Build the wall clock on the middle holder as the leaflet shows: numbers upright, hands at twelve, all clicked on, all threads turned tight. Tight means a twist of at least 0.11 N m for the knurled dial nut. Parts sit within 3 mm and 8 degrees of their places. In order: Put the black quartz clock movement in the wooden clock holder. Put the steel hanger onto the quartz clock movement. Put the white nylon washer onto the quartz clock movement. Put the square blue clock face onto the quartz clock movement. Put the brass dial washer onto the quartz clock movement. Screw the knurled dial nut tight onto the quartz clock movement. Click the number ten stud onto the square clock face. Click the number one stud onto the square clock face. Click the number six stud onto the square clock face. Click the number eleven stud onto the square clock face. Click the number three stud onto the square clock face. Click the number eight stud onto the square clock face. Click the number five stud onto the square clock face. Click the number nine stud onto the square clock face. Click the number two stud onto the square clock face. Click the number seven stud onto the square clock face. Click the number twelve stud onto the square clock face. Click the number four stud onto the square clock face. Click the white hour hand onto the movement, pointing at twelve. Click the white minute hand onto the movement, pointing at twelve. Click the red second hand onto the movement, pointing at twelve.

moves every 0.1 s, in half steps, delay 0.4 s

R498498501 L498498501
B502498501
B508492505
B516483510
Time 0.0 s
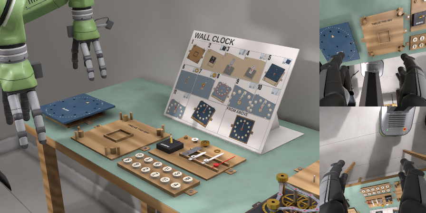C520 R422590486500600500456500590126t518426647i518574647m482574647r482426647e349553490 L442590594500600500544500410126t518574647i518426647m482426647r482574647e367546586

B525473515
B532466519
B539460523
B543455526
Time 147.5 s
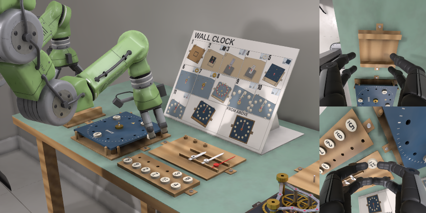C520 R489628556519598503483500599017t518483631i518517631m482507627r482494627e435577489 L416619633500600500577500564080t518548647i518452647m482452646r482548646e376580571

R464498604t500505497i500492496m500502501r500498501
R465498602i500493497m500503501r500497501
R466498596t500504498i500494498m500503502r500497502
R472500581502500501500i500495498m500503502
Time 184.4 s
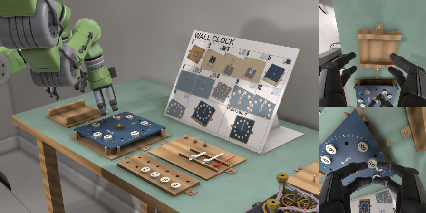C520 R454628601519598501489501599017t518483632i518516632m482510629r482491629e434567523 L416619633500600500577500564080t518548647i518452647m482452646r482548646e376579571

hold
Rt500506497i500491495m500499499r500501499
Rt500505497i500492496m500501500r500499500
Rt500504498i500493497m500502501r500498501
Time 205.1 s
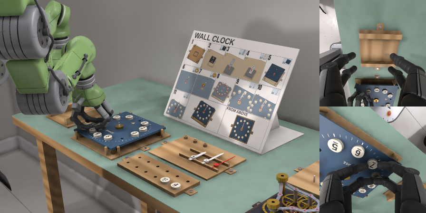C520 R443635587506598519404500529017t517484631i518517630m482506627r482495627e431576499 L416618632500600500577500564080t518548647i518452647m482452646r482548646e376579571

R499516493t499500500i500498501m500499500r500501500
R500508496t500499500i500500501m500501500r500499500
R501500498t500499500i500501501
R500496500t500498500i500502500m500502499r500498499
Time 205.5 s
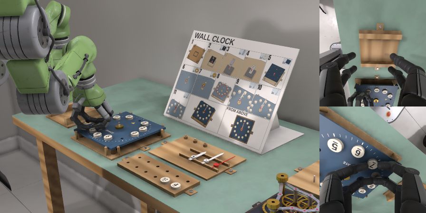C520 R443635587505598518404500529017t517484630i518517630m482506628r482495627e431576500 L416619632500600500577500564080t518548647i518452647m482452646r482548646e376579571

R500494500t500497500i500503500m500502499
R500482496t501494500i500510500m500511501r500489501
R501464494i500508500m500513502r500487502
R515460474501498498500t501497500i500505500r500488502
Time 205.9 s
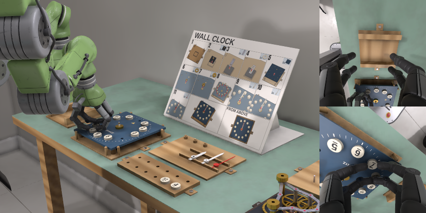C520 R443635587505598517404500529018t517483630i518517630m482507628r482493628e431576500 L416619633500600500577500564080t518548647i518452647m482452646r482548646e376579571

R540474442500496500500t501500500i500499500m500507502r500493502
R559492412i500497500
R565500401500498500500i500497500r500498501
R565500401500496500500
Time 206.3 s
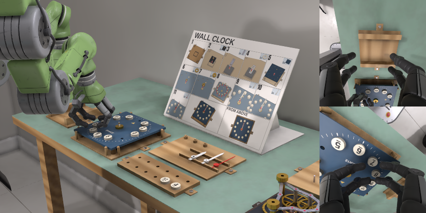C520 R444631587505598518404500529030t518477630i518524631m482515629r482486628e431576499 L416619633500600500577500564080t518548647i518452647m482452646r482548646e376579571

R566500404
R567500402499496497500
R566502404499496497500
R566502404
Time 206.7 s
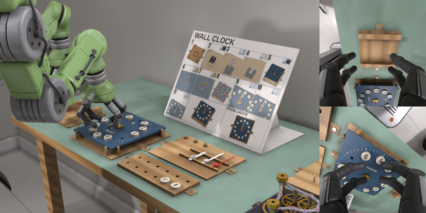C520 R454628572505598519404500527029t519477630i518523630m482522631r482479630e431577487 L416619633500600500577500564080t518548647i518452647m482452646r482548646e376579571

R566500404498498499500
R567500402498496499500
R567500402498496499500
R567502402498496499500
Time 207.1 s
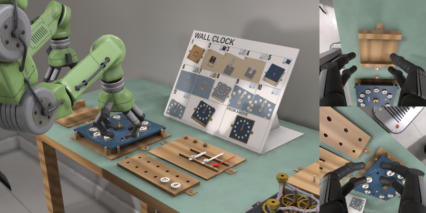C520 R467628553504598519403500524029t519477630i518522630m482522631r482478630e426576475 L416619633500600500577500564080t518548647i518452647m482452646r482548646e376579571

R566504404
R558518414498498499500
R545536433499496497500
R529546457
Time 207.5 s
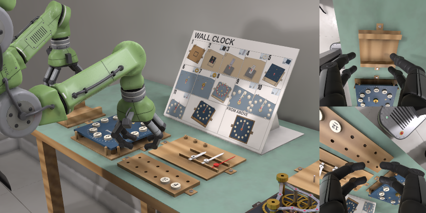C520 R481628534503598520402499521029t519477630i518522630m482522631r482478630e420575473 L416619633500600500577500564080t518548647i518452647m482452646r482548646e376579571

R514544480498498499500
R504534493
R498522499
R498514499
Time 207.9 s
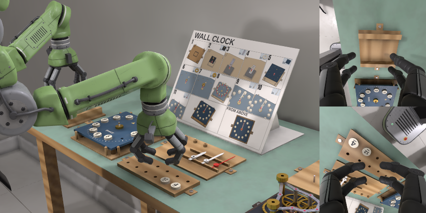C520 R493631517503598520402499519029t519477630i518522630m482522631r482478630e419575477 L416619633500600500577500564080t518548647i518452647m482452646r482548646e376579571

R498508499
R498506499
hold
hold
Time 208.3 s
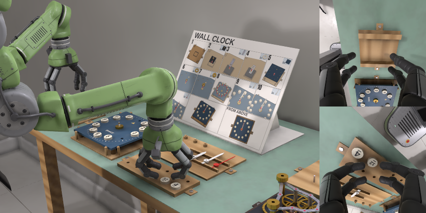C520 R495639514503598519402499518029t519477630i518522630m482522631r482478630e420576477 L416619633500600500577500564080t518548647i518452647m482452646r482548646e376579571

hold
Rt500505500i500495500m500495500r500505500
hold
Ri500495500m500495500
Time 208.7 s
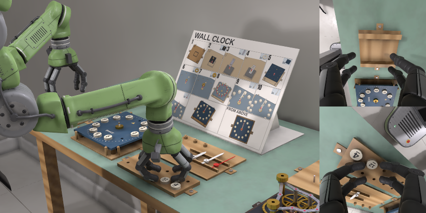C520 R495640514503598519402500518029t519477630i518522630m482522631r482478630e420576477 L416619633500600500577500564080t518548647i518452647m482452646r482548646e376579571

Rt500503500i500495500m500495500r500505500
Rt500498500i500499500m500499500r500501500
Rt500501499i500495498m500495498r500504498
R499492497t500503498i500493497m500495497r500505498
R499480497i500494498
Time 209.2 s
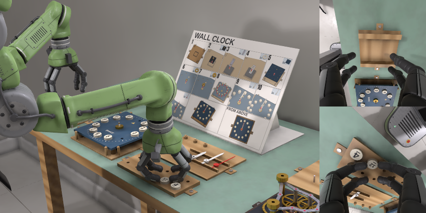C520 R495640514503598519402500518019t519482631i518518631m482516631r482484630e420576477 L416619633500600500577500564080t518548647i518452647m482452646r482548646e376579571

R497462505t500504499i500495498m500496499r500504499
R496444516t500506498i500494497m500497499r500503499
R491444543i500492497m500496499r500504499
R485464579t500507497i500491497m500496499r500504499
R477484604t500508496i500489495m500495498r500505498
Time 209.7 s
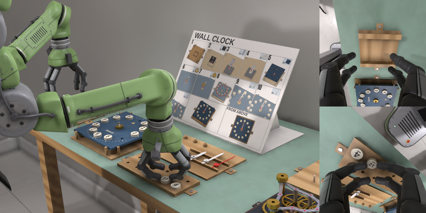C520 R495638514503598519402500518018t519482630i518516630m482511628r482488629e420576477 L416619633500600500577500564080t518548647i518452647m482452646r482548646e376579571

R477494613t500509495i500488494m500495498r500505498
R477498613t500510495i500486493m500495498r500505498
R477500613i500485493m500495498r500505498
R476500615t500511494i500485492m500494497r500506497
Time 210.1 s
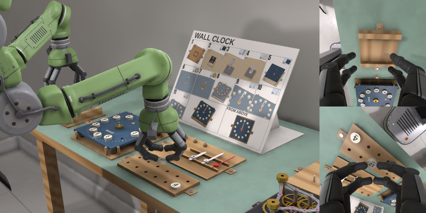C520 R493629523504598519402500518017t519482631i518516631m482508627r482492628e422575477 L416619632500600500577500564080t518548647i518452647m482452646r482548646e376579571

R476498615i500484492
R477498613t500509496i500487494m500497499r500503499
R477500613t499507496i500490495m500499500r500501500
R479500614t499506497i500491496m500501501r500499501
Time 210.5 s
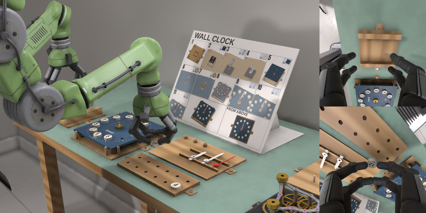C520 R488628546504598518402500518017t519483631i518516631m482506627r482494628e431576482 L416619633500600500577500564080t518548647i518452647m482452646r482548646e376579571

R477500613t500505497i500493497m500502501r500498501
R478498612i500494497m500502501r500498501
R478498607t500504498m500502501r500498501
R481498593i500495498m500502501r500498501
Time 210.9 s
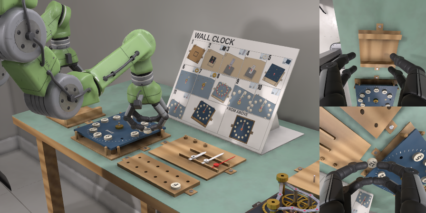C520 R484628570504598518402500518017t519483632i518516632m482506628r482493628e439575495 L416619633500600500577500564080t518548647i518452647m482452646r482548646e376579571

R486502568m500502501
R493506540t500503498
R497512514r500499500
R500512500
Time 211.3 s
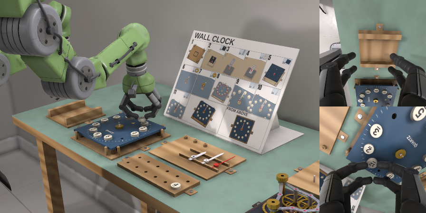C520 R479628593503598518402500518017t519483632i518516632m482508629r482491629e444570512 L416619633500600500577500564080t518548647i518452647m482452646r482548646e376579571

R500510496
R501504498
Rt500504498i500494497m500499500r500501500
Ri500493496m500499499r500501499
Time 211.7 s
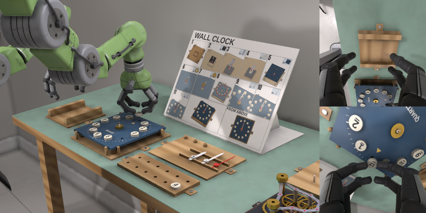C520 R477630604503598519402500518017t518483632i518516632m482510630r482490630e445567520 L416619633500600500577500564080t518548647i518452647m482452646r482548646e376579571

hold
hold
hold
Rt500505497m500499500r500501500
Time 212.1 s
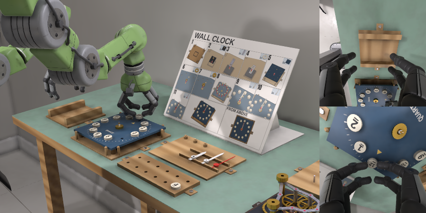C520 R477631604503598519402500518017t518483631i518516632m482510630r482490630e445567520 L416619633500600500577500564080t518548647i518452647m482452646r482548646e376579571

R500498496t500506497i500492496m500498499r500502499
hold
hold
Rt500505497i500493497m500500501r500500501
Ri499494497m500501501r500499501
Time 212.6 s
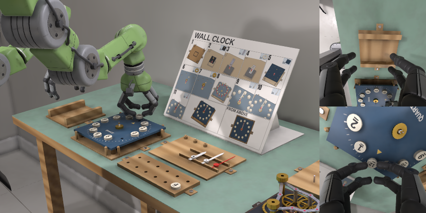C520 R477631604503598519402500518017t518483632i518516632m482509629r482491629e445567520 L416619633500600500577500564080t518548647i518452647m482452646r482548646e376579571

Rt500504498i499495498m500502502r500498502
R500500496498510499500i499495498m500502501r500498501
R499504493498518499500i499495498m500502501
R499506495500514500500t500503498i499495498
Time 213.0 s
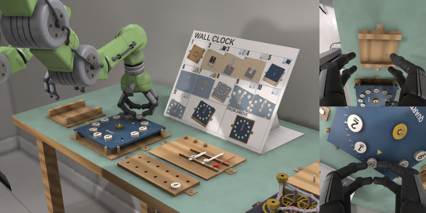C520 R477631603503598519402500518017t518483632i518516632m482508629r482492629e445567520 L416619633500600500577500564080t518548647i518452647m482452646r482548646e376579571

R499508497i499495498r500499500
R501506498500502500500i499495498m500501500
R501504498i499495498
R499502497t500504498i499494497m500499499r500501499
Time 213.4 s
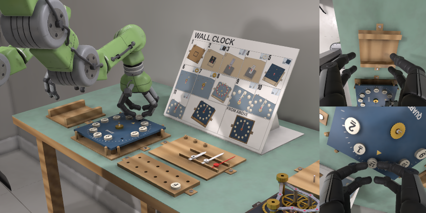C520 R477632603505598518403500526017t518483632i518516632m482509630r482490630e445567520 L416619633500600500577500564080t518548647i518452647m482452646r482548646e376579571

R499500497t501505498i499492496m500497499r500503499
Rt501506497i499491495m500496498r500504498
Ri499490495
Rt500506497i499491495
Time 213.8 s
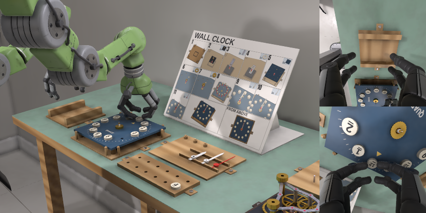C520 R477634603505598518404500527017t518483631i518516632m482510630r482489630e445567520 L416619633500600500577500564080t518548647i518452647m482452646r482548646e376579571

R499500497t499508496i499489494m500497499r500503499
R499508495t499516490i499477485m500486491r500514491
R499518493t500524482i499466472m500475479r500525479
R498526492t501528477i500461463m500471472r500529472
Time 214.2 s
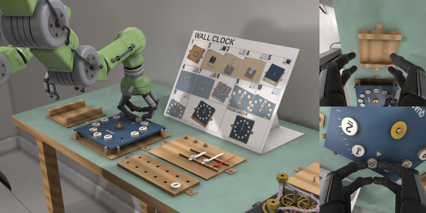C520 R477634603505598518404500527017t519483632i518516632m482507628r482492628e445567520 L416619633500600500577500564080t518548647i518452647m482452646r482548646e376579571

R499534490
Ri500461464m500472473r500528473
R497532489r500528474
hold
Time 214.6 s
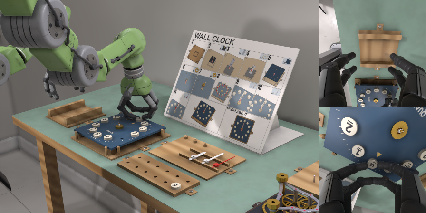C520 R477634603506598518404501527017t517484631i518517632m482505627r482495627e445567520 L416619632500600500577500564080t518548647i518452647m482452646r482548646e376579571

hold
R498522492t501522485i500467476m500477481r500523481
R497512494t501508496i500486494m500491495r500509495
R498506496t500499500i500499500m500499500r500501500
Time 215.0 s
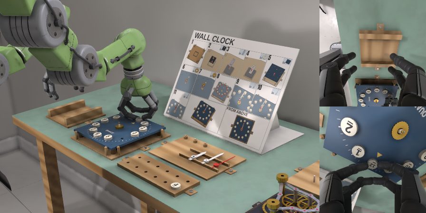C520 R478634603506598518404501527017t517484631i518517631m482505627r482495627e445567521 L415619632500600500577500564080t518548647i518452647m482452646r482548646e376579571

R499500497i500501500m500501500r500499500
R499498497t500499500i500502501m500502500r500498500
R499492497t500498499i500503500m500502499r500498499
R499474495503502499500t500495499i500507500m500507500r500493500
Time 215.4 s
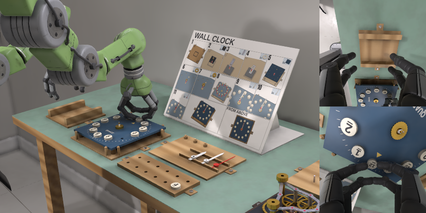C520 R477634603505598518404500527017t517483631i518516631m482505628r482495627e445567521 L416619633500600500577500564080t518548647i518452647m482452646r482548646e376579571

R502458485503504499500t501494500i500509500m500513502r500488502
R513464450500510500500t501496500i500505499r500488502
R523484412500514500500t501499500i500501499m500509502r500491502
R528498390500518500500i500498499
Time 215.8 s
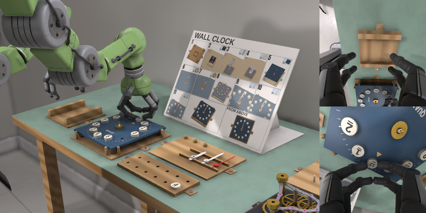C520 R477634603505598518404500527020t517481630i518518631m482508628r482492627e445567520 L416619633500600500577500564080t518548647i518452647m482452646r482548646e376579571

R530500383500518500500i500498500r500497501
R529500385497518501500
R529502385497518501500
R530502386498518499500
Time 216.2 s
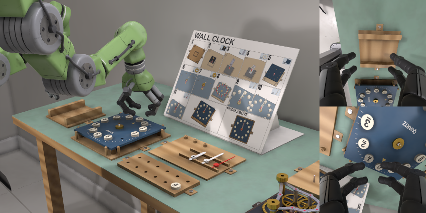C520 R480628591507598518406500534031t518477630i518524630m482520630r482480629e444570512 L416619633500600500577500564080t518548647i518452647m482452646r482548646e376579571

R529502385500518500500
R528500387500518500500
R529500385497518501500
R531500384498518499500
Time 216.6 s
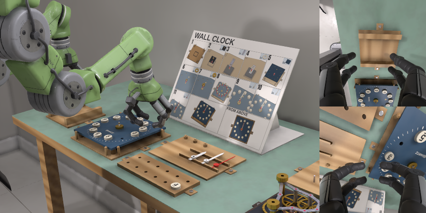C520 R487628568509598517411500546029t518477630i518522631m482521630r482478630e439575496 L416619633500600500577500564080t518548647i518452647m482452646r482548646e376579571

R530500386498518499500
R529502385498518499500
R528502387498518499500
R529504385498518499500
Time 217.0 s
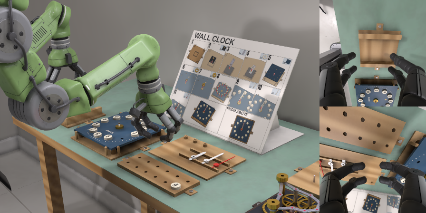C520 R493628545511598516417500556029t518477630i518522631m482521630r482478630e432576483 L416619633500600500577500564080t518548647i518452647m482452646r482548646e376579571

R528508390497518501500
R524526410497518501500
R517544434498518499500
R509548464498514499500
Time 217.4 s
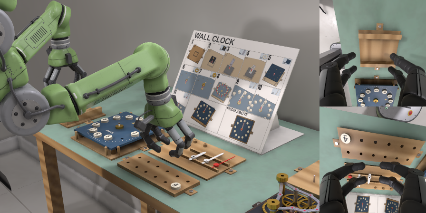C520 R499628522513598515425499566029t518477630i518522631m482521630r482478630e424576478 L416619633500600500577500564080t518548647i518452647m482452646r482548646e376579571

R502540488498508499500
R499528497498504499500
R497520498
R498510499
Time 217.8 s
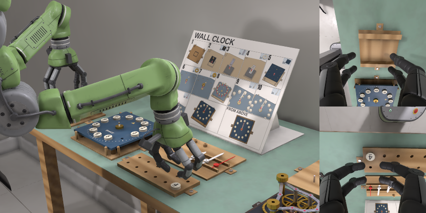C520 R503634506514598513434499575029t518477630i518522631m482521630r482478630e420576478 L416619633500600500577500564080t518548647i518452647m482452646r482548646e376579571

R500506500
hold
hold
hold
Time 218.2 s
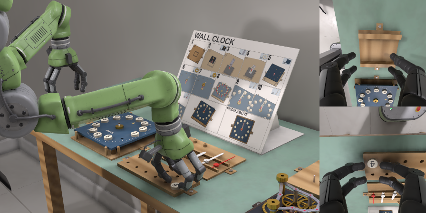C520 R504640505514598512436500577029t518477630i518522631m482521630r482478630e420577478 L416619633500600500577500564080t518548647i518452647m482452646r482548646e376579571

hold
hold
R498500499
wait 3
Rt500506500i500495500m500496500r500505500
hold
Ri500495500m500495500
Rt500503500i500495500m500495500r500505500
Rt500497500i500499500m500495500r500504500
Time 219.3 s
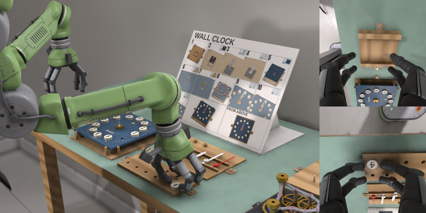C520 R504640506514598512436500577029t518477630i518522631m482521630r482478630e420577478 L416619633500600500577500564080t518548647i518452647m482452646r482548646e376579571

Rt500501499i500494497m500496498r500505498
R498494499r500503498
R498482499t500504499i500493497m500497498r500504498
R496464502m500497499
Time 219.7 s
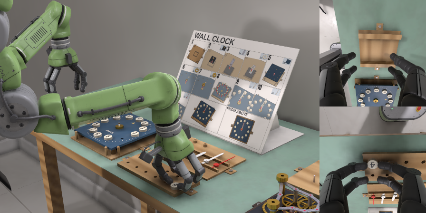C520 R504640506515598512436500577019t518482630i518518631m482516630r482483630e420577478 L416619633500600500577500564080t518548647i518452647m482452646r482548646e376579571

R494444510t500506498i500494498m500496499r500503499
R481444533t500507497i500492497m500496499r500504499
R463460564t500508497i500491497m500496499r500504499
R449482589t500508496i500489496m500496499r500505499
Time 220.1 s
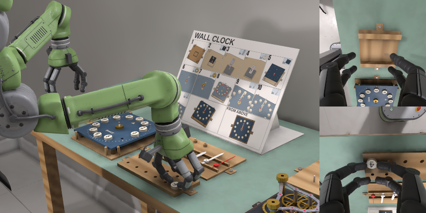C520 R504639506514598512436500577018t518481630i518516630m482512628r482488628e420577478 L416619633500600500577500564080t518548647i518452647m482452646r482548646e376579571

R446494598t500509496i500488495m500496499r500504499
R445500600t500509495i500486493m500496498r500504498
R445500597m500496498r500504498
R445500597t500510494i500485492m500495497r500505497
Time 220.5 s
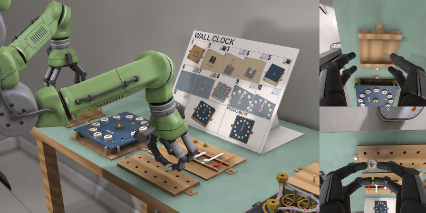C520 R500629512515598512436500577017t518482631i518516631m482508627r482492627e419576477 L416619632500600500577500564080t518548647i518452647m482452646r482548646e376579571

R445500597
R446500598t500508495i500488494m500498499r500502499
R445500600t501507496i500490495m500501500r500499500
R447500597t501505496i500492496m500502501r500498501
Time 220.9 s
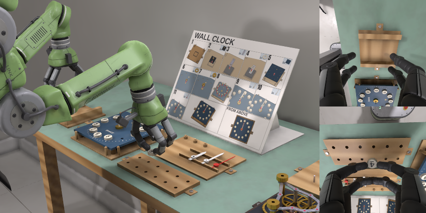C520 R489628533515598511436501577017t518483632i518516632m482506627r482494627e422576475 L416619633500600500577500564080t518548647i518452647m482452646r482548646e376579571

R450498591t500505497i500493497m500503502r500497502
R457500575502500501500t500504498i500494498m500503502r500497502
R469504554i500495498
R481508529
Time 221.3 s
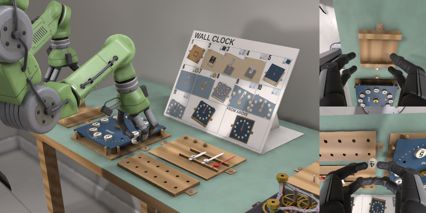C520 R478628553515598511436501577017t518483632i518516632m482507627r482493627e429577480 L416619633500600500577500564080t518548647i518452647m482452646r482548646e376579571

R491512511
R497512501i500494497
R501508498t500504497r500500499
R501504498i500493496m500499499r500501499
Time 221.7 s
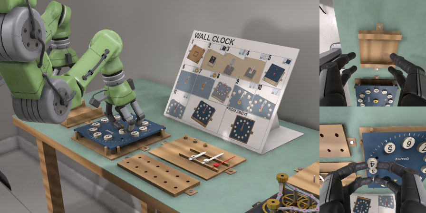C520 R469629569515598511436501577017t519483631i518516632m482510629r482490629e433577490 L416619633500600500577500564080t518548647i518452647m482452646r482548646e376579571

Rt500505497i500491496m500498499r500502499
R499500497t500507496i500489494m500495497r500504498
Rt500509495i500486492m500493496r500506496
Ri500486493m500495497r500505497
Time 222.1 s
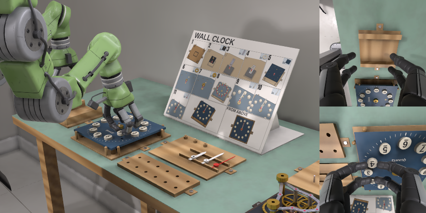C520 R468631570515598512436501577017t519483631i518516632m482510629r482490629e433577491 L416619633500600500577500564080t518548647i518452647m482452646r482548646e376579571

R499500497500498500500t500508496i500488494m500498499r500502499
R498504496500494500500t500507496i500489494m500499500r500501500
R498506496i500490495m500501500r500500501
R498508499t499505497i500492496m500502501r500499501
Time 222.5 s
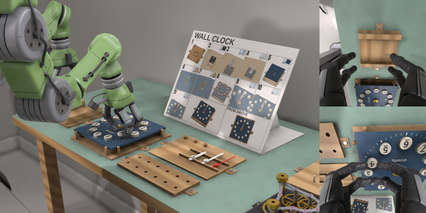C520 R468631570515598512436500577017t519483631i518516632m482507627r482493627e433577491 L416619633500600500577500564080t518548647i518452647m482452646r482548646e376579571

R498506499i500493496m500503501r500498501
R499506497t499504498i501494497m500503502r500497501
R499504497
Ri501493497m500500501r500499501
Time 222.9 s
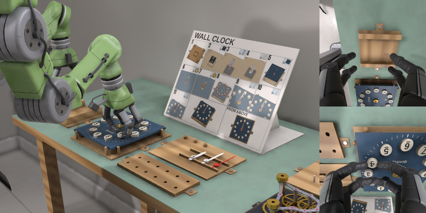C520 R468632570514598512434500575017t519483631i518516632m482506627r482493627e433577490 L416619633500600500577500564080t518548647i518452647m482452646r482548646e376579571

Rt501506497i500491496m500498499r500502500
Ri500490495m500497498r500503498
hold
R499504497t500513493i500481489m500490494r500510494
